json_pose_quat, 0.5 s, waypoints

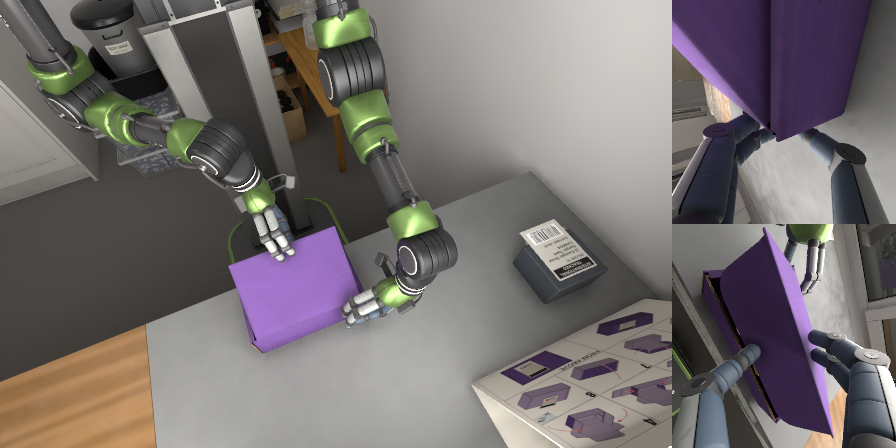R 391 2 147, 69 15 -71, 72 -25 65, 53, tips 0 -35 145, 12 34 146, -12 37 147. L 551 77 45, -7 -78 -62, 5 61 -79, 13, tips 0 15 145, 12 -15 147, -12 -15 147. Base. Camera 780 5 753, -54 15 -83, 38 92 -8
{"right": {"position": [0.391, 0.002, 0.147], "rotation": [0.174, 0.715, 0.585, 0.340], "gripper": 0.053, "thumb": [0.000, -0.035, 0.145], "index": [0.012, 0.034, 0.146], "middle": [-0.012, 0.037, 0.147]}, "left": {"position": [0.551, 0.077, 0.045], "rotation": [0.018, -0.039, -0.898, 0.437], "gripper": 0.013, "thumb": [0.000, 0.015, 0.145], "index": [0.012, -0.015, 0.147], "middle": [-0.012, -0.015, 0.147]}, "base": [0.000, 0.000, 0.000]}

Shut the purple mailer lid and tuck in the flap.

{"right": {"position": [0.393, -0.001, 0.138], "rotation": [0.271, 0.662, 0.573, 0.400], "gripper": 0.028, "thumb": [0.000, -0.021, 0.143], "index": [0.012, 0.024, 0.145], "middle": [-0.012, 0.023, 0.145]}, "left": {"position": [0.551, 0.076, 0.045]}}
